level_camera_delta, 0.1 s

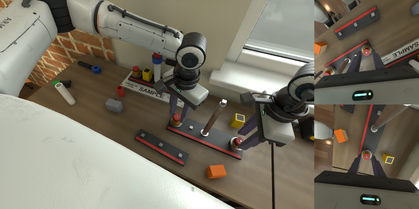R 279 442 181, 0 100 0, 30 0 95, 40. L 75 443 277, 0 100 0, -68 0 74, 40. Base. Head 28 54. Camera 516, 0 81 59, 100 0 0

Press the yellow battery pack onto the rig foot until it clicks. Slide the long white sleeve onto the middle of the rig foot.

R501483503500475500511 L479488506500495500505 B500500500
